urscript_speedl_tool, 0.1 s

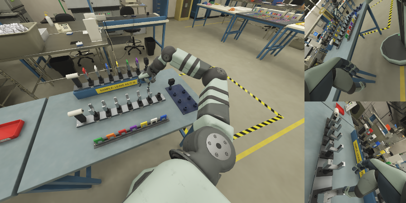R -54 455 511, 1 100 -1, -92 1 40, 47, tips 12 10 104, 20 69 105, 5 69 105, -8 34 56. L -458 444 -284, -2 99 -12, -20 -12 -97, 30, tips 13 -18 104, 17 -60 105, 3 -60 105, -11 -61 103. Base. Head -41 50. Camera 602, 0 77 64, 100 0 0

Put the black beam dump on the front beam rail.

speedl(in_tool([-0.180, -0.116, 0.004, 0.01, 0.03, 0.67]), a=5) # right
rq_move(107) # right
set_thumb([0.000, 0.000, 0.000]) # right
set_index([0.000, 0.000, 0.000]) # right
set_middle([0.000, 0.000, 0.000]) # right
set_ring([0.000, 0.000, 0.000]) # right
speedl(in_tool([0.000, 0.000, 0.000, 0.00, 0.00, 0.00]), a=5) # left
rq_move(162) # left
set_thumb([0.000, 0.000, 0.000]) # left
set_index([0.000, 0.000, 0.000]) # left
set_middle([0.000, 0.000, 0.000]) # left
set_ring([0.000, 0.000, 0.000]) # left
set_base([0.000, 0.000, 0.00])
set_head([0.00, 0.00])
